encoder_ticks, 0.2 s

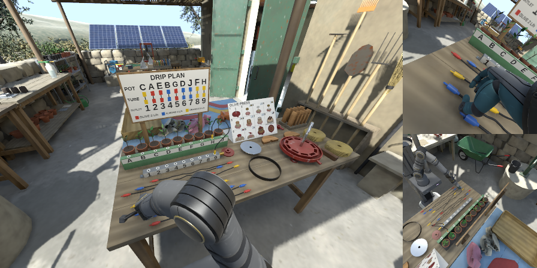R joints -46 19 -7 124 97 -14 -55, 426 259 872, 1 21 -98, 100 -3 0, 11, tips 14 23 90, 14 56 92, 5 37 62. Torso joints 522. Base. Head -20 34. Camera 23 129 1513, 78 -28 -57, -34 -94 0
1525,2264,1964,3457,3146,1893,1418,11,14,23,90,14,56,92,5,37,62,522,0,0,2048,1823,2440

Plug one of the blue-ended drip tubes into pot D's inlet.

1498,2296,1949,3432,3150,1890,1432,11,15,22,91,14,57,92,5,37,62,522,0,0,2048,1823,2440
